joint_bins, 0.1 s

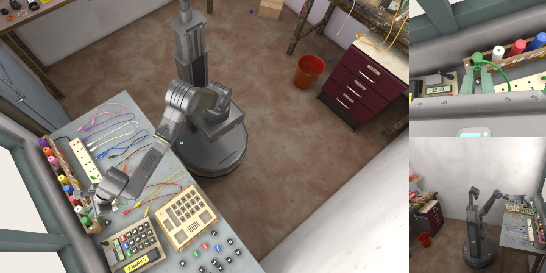R joints 66 45 52 -27 49 47, 240 -745 173, -8 -67 -74, -98 18 -6, 10. Torso joints 281. Base. Camera 617 -469 1155, -34 23 -91, 60 80 -2

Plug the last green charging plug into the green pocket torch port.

129 133 121 128 131 125 0 128 128 128 128
